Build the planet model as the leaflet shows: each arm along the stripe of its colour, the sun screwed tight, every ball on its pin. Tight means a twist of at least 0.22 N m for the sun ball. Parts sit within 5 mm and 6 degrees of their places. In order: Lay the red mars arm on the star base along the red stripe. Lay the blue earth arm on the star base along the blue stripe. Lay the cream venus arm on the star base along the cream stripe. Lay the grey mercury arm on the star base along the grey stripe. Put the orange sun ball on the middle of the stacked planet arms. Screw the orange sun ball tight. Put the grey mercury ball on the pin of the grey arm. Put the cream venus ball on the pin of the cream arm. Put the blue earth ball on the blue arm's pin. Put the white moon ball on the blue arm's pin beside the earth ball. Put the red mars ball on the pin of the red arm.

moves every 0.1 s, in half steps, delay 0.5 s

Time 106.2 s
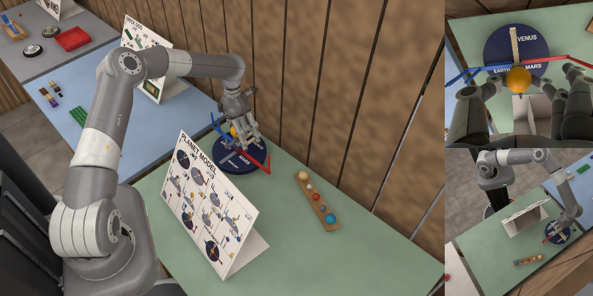C549 R494744488502600495534495406043t500465676i530594676m500532678r470600675e425632433

hold
Rt500514496m500478493r500499500
Rt500505499m500492498
R500502500500496500500t500499500m500501500r500501500
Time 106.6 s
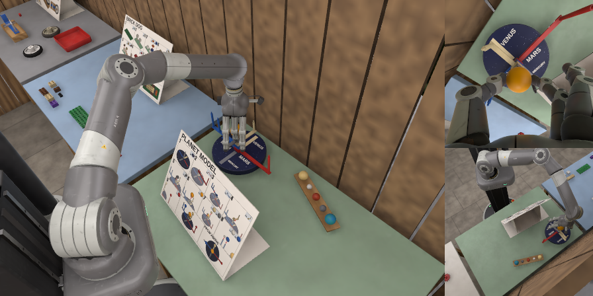C549 R494744488499600494479494402043t500466676i530594676m500532678r470600675e423637435

Rt500498500m500502500r500501500
Rt500497500m500503500
R500500498498494500500t500496500m500503500
R500498498500478500500t500493500i500513493m500506500r500512493
R500498500500458500500i500522488r500514491
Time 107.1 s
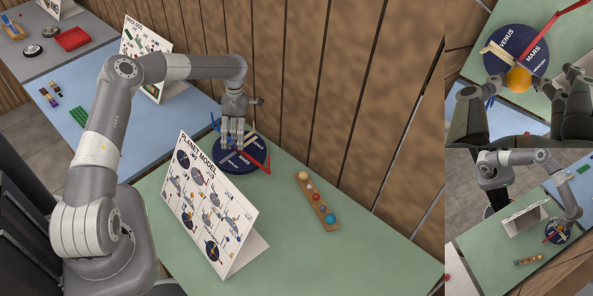C549 R494744488499600495478495403044t500465676i530594676m500533678r470599675e423637435

R500500500500428500500t500496500r500513492
R500500500500404500500t500499500i500514491r500513489
R498498500500394500500i500511492r500514489
R498498500500392500500i500509493e514466489
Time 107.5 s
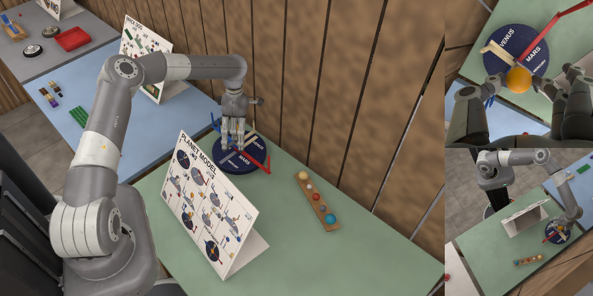C549 R494744487499600494483494402051t500462676i530594676m500536678r470600675e424636435

R498498498500392500500r500507494
R500500498500394500500r500505496
R500498498498394500500
R500498498498392500500i500501499
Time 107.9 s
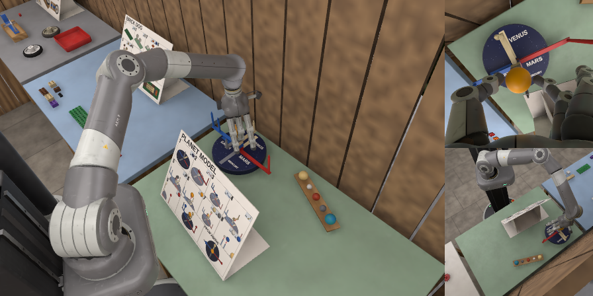C549 R494744488503600495542494409060t500457676i530616664m500540678r470614666e426630433

R500500498500394502500e535470479
R500500498500394502500
R500498498500394500500
R502498498500394500500
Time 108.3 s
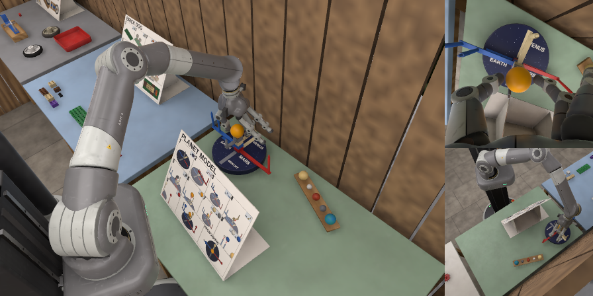C549 R494744487506600498595494470060t500457676i530624658m500540678r470622659e432622429

R502498500500392500500
R502500500500394502500
R500500498500394502500
R502500498500394500500e545500480
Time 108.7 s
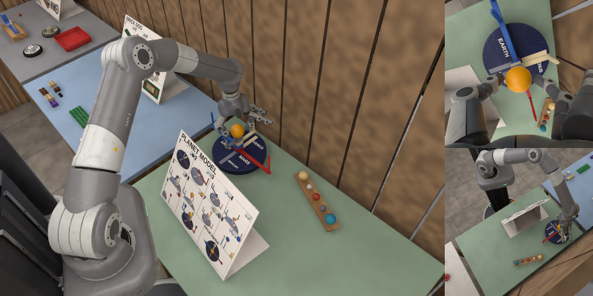C549 R494744487505600503586494551060t500457676i530625657m500541678r470625657e440615424

R502498500500394500500
R500498500500394502500
R502500500500394500500
R502502500500394500500
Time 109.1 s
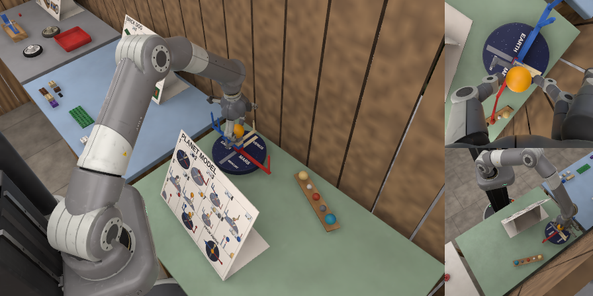C549 R494744487501600505520494598060t500457676i530625657m500541678r470625657e452613419

R500500500500394500500
R500500500498392500500e526516493
R500498500498392500500
R500500502500394502500
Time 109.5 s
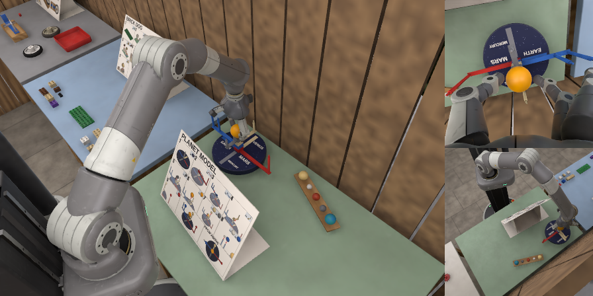C549 R494744487497600505441494581060t500457676i530625657m500541678r470625657e461614414

R502500502500394502500
R500500500500398500500
R498500500500416500500
R498500500500440500500e514510493
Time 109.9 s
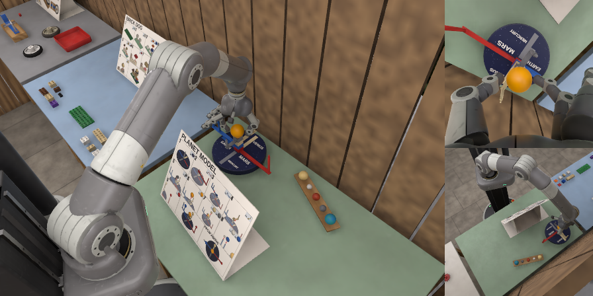C549 R495744487495600500401495510060t500457676i530625657m500541678r470625657e468618412

R500500500500470500500
R500500500500492500500
hold
hold
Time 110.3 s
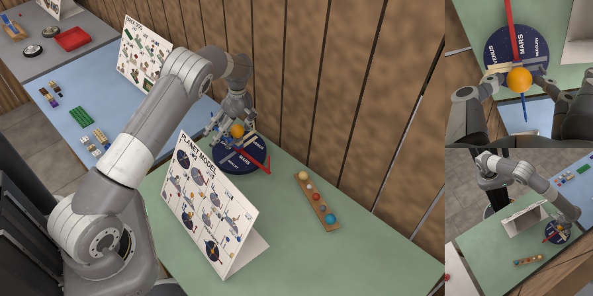C549 R495744487496600496423494437060t500457676i530625657m500541678r470625657e472621411

R500500498500502500500t500504500m500496500
Rt500511500m500489500
R500500500500504500500t500504500i500498502m500493499r500498501
Ri500500501m500498500r500500499
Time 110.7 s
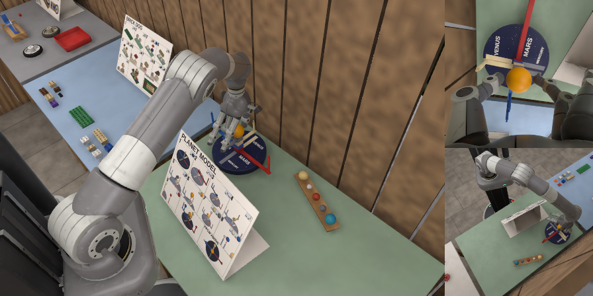C549 R494744488496600496438494422060t500457676i530625657m500541678r470625657e474622410

R500500500500502500500t500503500i500499501m500494499r500499500
R500500500500506500500t500511498i500496503m500482496r500496503
R500500500500522500500t500519495i500493506m500472491
R502500500500542500500t500519494i500492507m500471490r500493505
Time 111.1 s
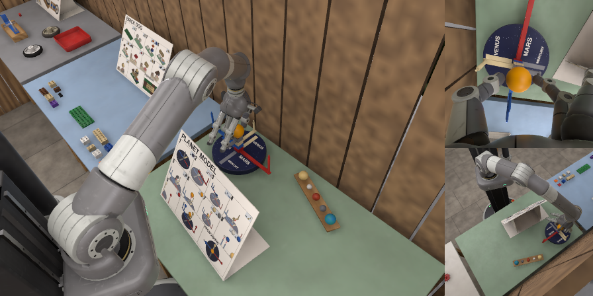C549 R494744487496600496437494423049t500462676i530625657m500535678r470625657e473622410

R502498498500572500500t500520494i500493505m500470490r500492506
R500498498500594500500t500519495i500494504r500492506
R500498498500604500500i500495503r500493505
R500498498500606500500i500493504r500492505
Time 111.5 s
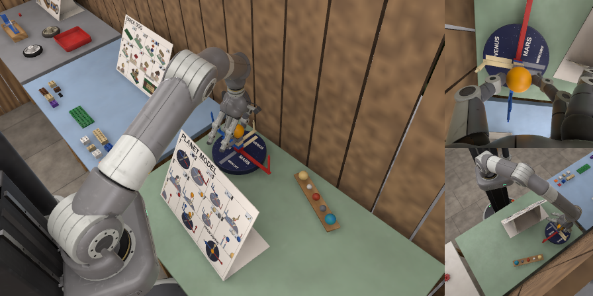C549 R494744487496600496433494426046t500464676i530620661m500533678r470622659e473622411

R500498500500606500500i500493504r500492505
R500498500500604500500i500493504r500493504
R500500500500604498500i500493504r500494504
R500500500500604498500r500494503
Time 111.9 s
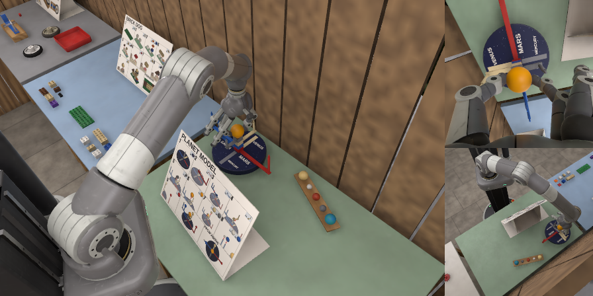C549 R494744487494600498403494476044t500465675i530610668m500533677r470613665e471619411

R500500500500604500500i500496502r500495503
R502500500500604500500r500494503
R502500500500604500500
R500500500500604498500i500498501r500495503
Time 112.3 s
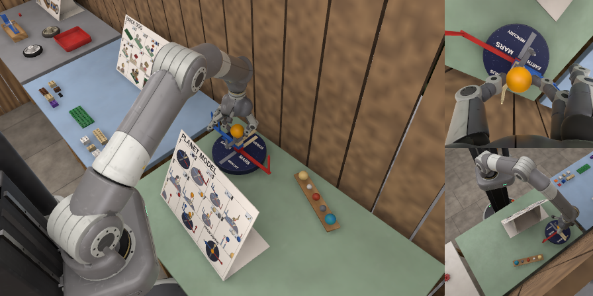C549 R494744487495600503416494555044t500465675i530603673m500533677r470604671e466616413

R502500498500606498500
R502500500500608500500
R502500500500610500500
R502500498500610498500e445514528
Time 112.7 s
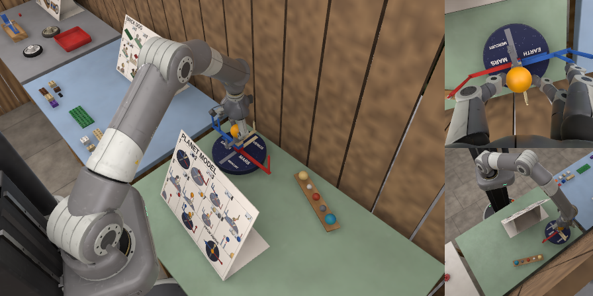C549 R494744487499600505482494598044t500465675i530598675m500533677r470598674e458613416

R502500498500610498500
R502500498500610500500
R502500498500610500500
R502500498500610498500
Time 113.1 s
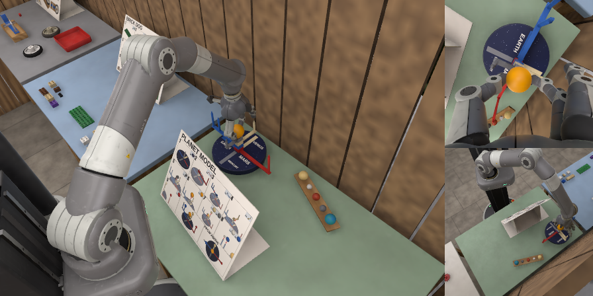C549 R494744488503600504560495580044t500465676i530597676m500533677r470594676e447614421

R502502498500610498500
R502502498500610500500
R502500498500600500500e471536519
R500502498498578500500
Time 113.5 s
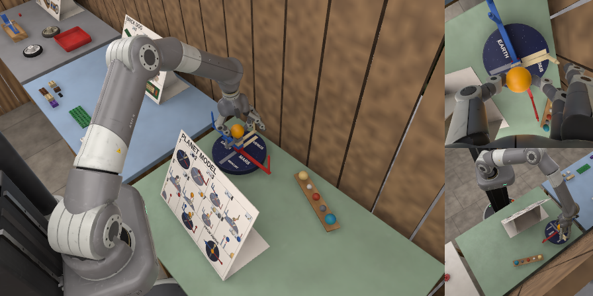C549 R494744488505600501600495507044t500465676i530597676m500532677r470594677e437618426

R500502500498558500500
R502500498500546500500
R500500498500538498500
R500500498500528498500
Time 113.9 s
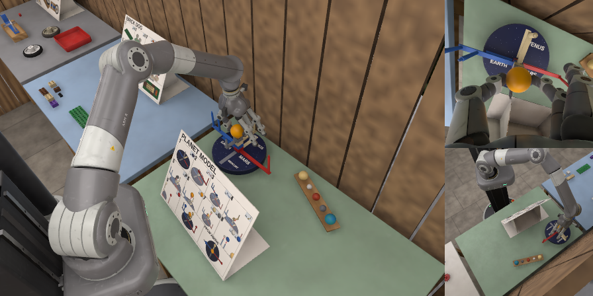C549 R494744488504600496572495430044t500465676i530597676m500532677r470594677e430626431

R500500498500520500500
R500500500500514500500
R500500500500508500500
hold
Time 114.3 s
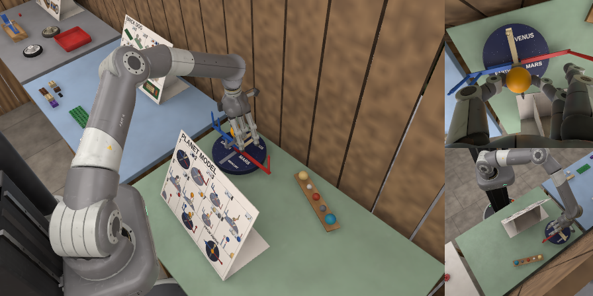C549 R495744488502600495536494407044t500465676i530597676m500532677r470594677e428629432

hold
hold
hold
hold
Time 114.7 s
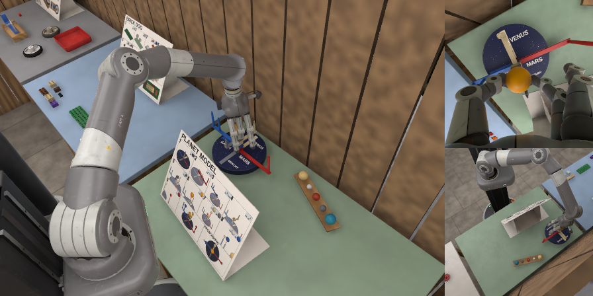C549 R494744488502600495523494403043t500465676i530597676m500532677r470594677e428630433

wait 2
R500500500500514500500
R500500500500526500500
R500500500500526500500
R500500498500520500500
R500500498500514500500
R500500500500510500500
